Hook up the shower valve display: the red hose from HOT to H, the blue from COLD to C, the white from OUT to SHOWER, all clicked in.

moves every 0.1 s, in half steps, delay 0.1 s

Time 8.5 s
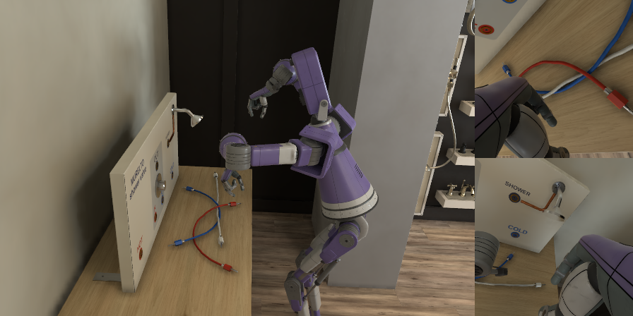C524 R529639697500600500409500542020t515523625i515571625m506544574r490540566e576603757 L509715651553581476581461544019t515477624i515429625m506457575r490460566e507648600

L489502478479500519500e493468530
L491502478483500517500e497472524
L489496480485500517500e499470518
L491498482489500513500e499480518
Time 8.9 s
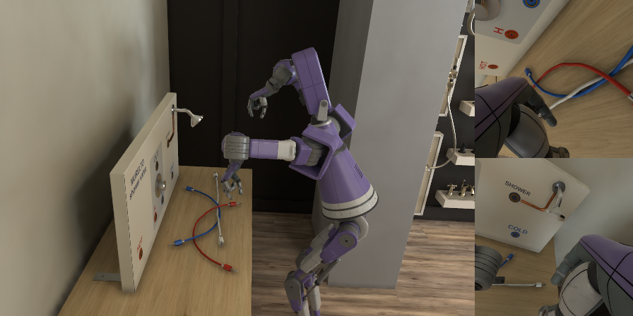C524 R529639697500600500409500542020t515523625i515571625m506544574r490540566e576603757 L507716647543583464585477548019t515477624i515429625m506457575r490460566e506642606

L493500484490498510500e499486514
L494496490494498508500e500488508
L496494494496500504500
hold
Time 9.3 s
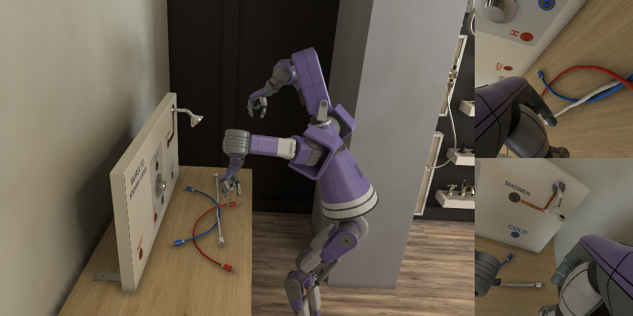C524 R529639697500600500409500542020t515523625i515571625m506544574r490540566e576603757 L505716643535584458586489550019t515477624i515429625m506457575r490460566e506637609

hold
hold
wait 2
R502504496496500498500
R501510488490502496500
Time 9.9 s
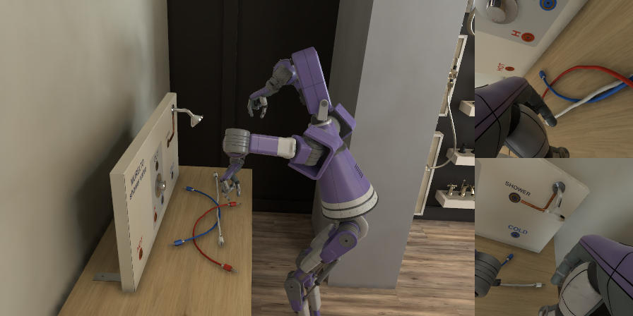C524 R529639697500600500409500542020t515523625i515571625m506544574r490540566e576603757 L505716642535583457586490550019t515477624i515429625m506457575r490460566e506637609

R503516480482504493500e500504502
R507520470474508491500e502502502
R510524461467510488500e500504506
R516526453459514484500e496508508
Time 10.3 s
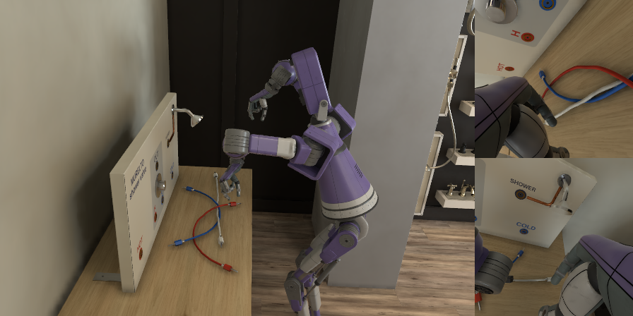C524 R530642692504599488411509544020t515523625i515571625m506544574r490540566e576604757 L505716642535583457586490550019t515477624i515429625m506457575r490460566e506638609

R517528445451520478500e496510510
R521526437443526471500e496512510
R523520431438532465500e496514510
R525510427434540459500e494516510
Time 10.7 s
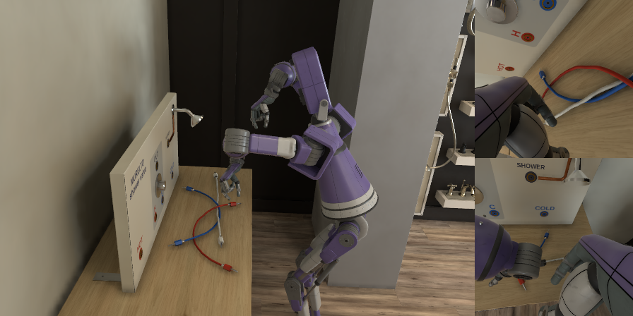C524 R533646682513591460418532548020t515523625i515571625m506544574r490540566e575605759 L505716642535583457586490550019t515477624i515429625m506457575r490460566e506637609

R523500425430546451500e495518514
R517486425427554441500e497516514
R507476430425564429500e495520514
R493464438424570421500e495524516
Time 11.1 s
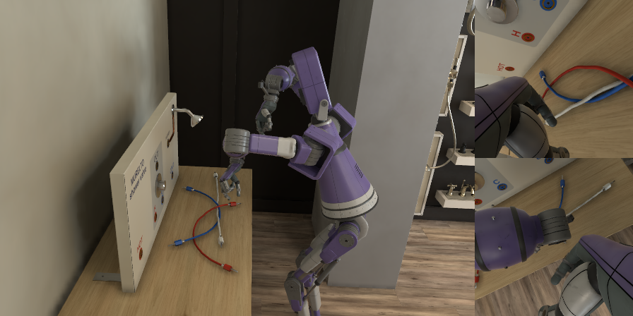C524 R538646663516550415456581539020t515523625i515571625m506544574r490540566e574608761 L505716642535583457586490550019t515477624i515429625m506457575r490460566e506637609

R478456451424574413500e497524518
R456456466423580401500e497524518
R435458483423584391500e497524518
R418468504423586386500
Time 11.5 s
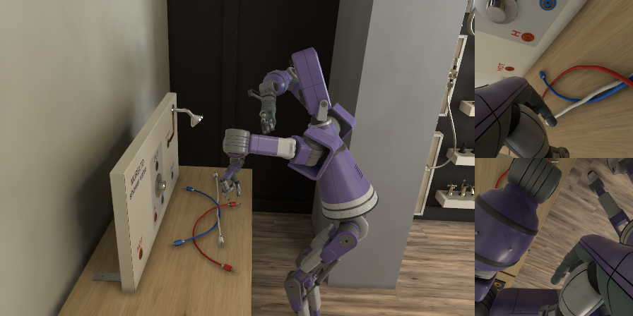C524 R534637652486503401515599501020t515523625i515571625m506544574r490540566e573613764 L505716642535583457586490550019t515477624i515429625m506457575r490460566e506638609

R405486526424588379500
R394506547422590376500
R391530567420590376500
R394558587418592374500
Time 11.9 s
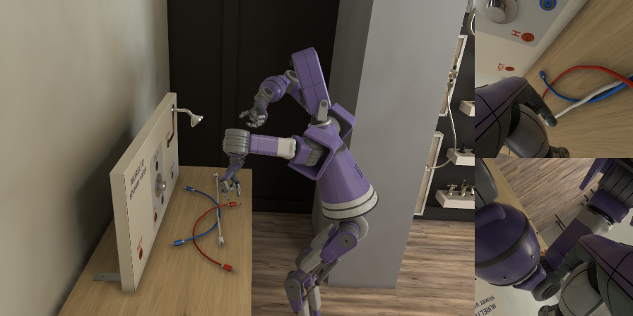C524 R511632657421498439557532425020t515523625i515571625m506544574r490540566e573617767 L505716642535583457586490550019t515477624i515429625m506457575r490460566e506638609

R405584603418596376500e499530518
R423606614422598383500e501524514
R446626623423604390500e501526514
R474640625427608397500e501526514
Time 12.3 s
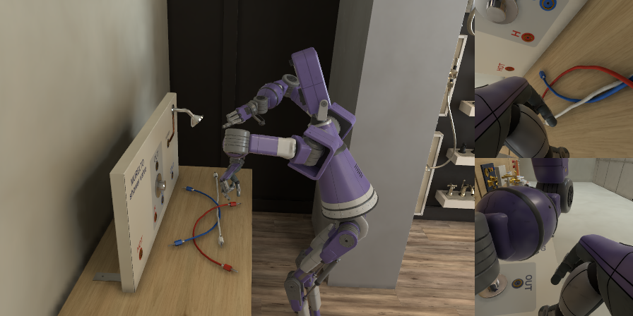C524 R493647675414547480500461408020t515523625i515571625m506544574r490540566e572623771 L505716642535583457586490550019t515477624i515429625m506457575r490460566e506638609

R502642624438610407500e503522514
R530646625446614414500e500520508
R554640618456612424500e500522508 L500502500
R575628611469612429500e501520512
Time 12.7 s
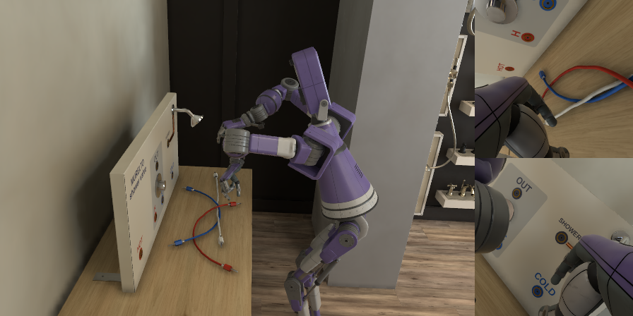C524 R492681705464593496409464478020t515523625i515571625m506544574r490540566e573629774 L505716642535583457586490550019t515477624i515429625m506457575r490460566e506638609

R593612602479608437500e500518508
R606598593491604442500e498516504
R612578583502594448500e500516506
R611556569508584454500e498514502
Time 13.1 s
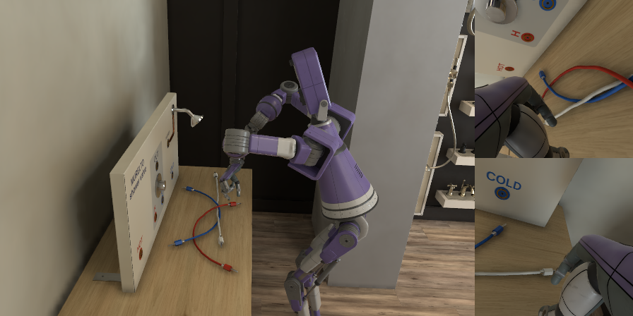C524 R512705726504599490416509554020t515523625i515571625m506544574r490540566e574633777 L505716642535583457586490550019t515477624i515429625m506457575r490460566e506638609

R609544561514574459500
R603528553518564463500
R590514544520554467500
R580508534521544471500
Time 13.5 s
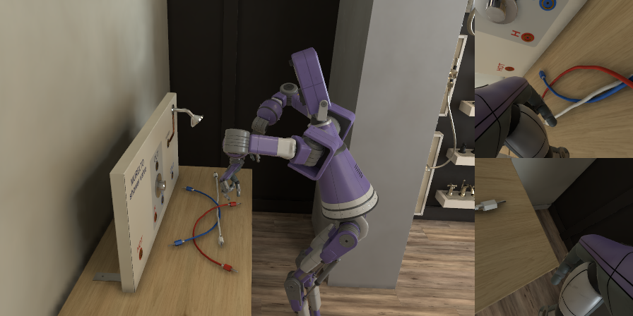C524 R535714739527596488461522589020t515523625i515571625m506544574r490540566e575636778 L505716642535583457586490550019t515477624i515429625m506457575r490460566e506638609

R565502527521536477500
R551498522517526481500e498510500
R539496516513520485500e498512500
R522498509508512492500e500508502
